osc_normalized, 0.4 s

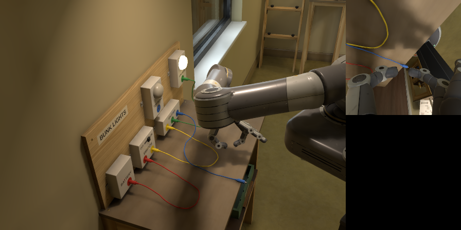R 424 82 96, -38 16 -91, -58 -81 10, 23, tips 0 -25 158, 30 125 157, 0 22 160, -30 125 157. Camera -273 885 976, 66 -50 -56, -64 -76 -7

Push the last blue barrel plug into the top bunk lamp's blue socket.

[-0.256, 0.178, -0.091, 0.048, 0.095, 0.751, 0.69, 0.000, 0.000, 0.000, 0.000, 0.000, 0.000, 0.000, 0.000, 0.000, 0.000, 0.000, 0.000]
